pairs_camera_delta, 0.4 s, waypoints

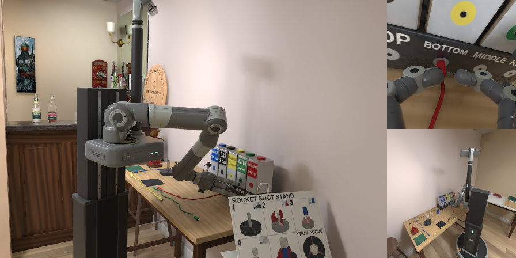R 174 326 1622, 86 39 34, 42 -15 -90, 14, tips 0 -23 158, 30 95 176, 0 14 161, -30 94 177. Base. Camera 622, 5 -99 -15

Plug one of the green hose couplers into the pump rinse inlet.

position x=-19 y=-69 z=-72 rotation rx=+0.5 ry=+7.4 rz=+19.4 grip=+27 thumb thumb_x=+0 thumb_y=-11 thumb_z=+1 index index_x=+0 index_y=+26 index_z=-16 middle middle_x=+0 middle_y=+16 middle_z=+0 ring ring_x=+0 ring_y=+26 ring_z=-16 | base forward=+0 left=+0 turn_left=+0.0
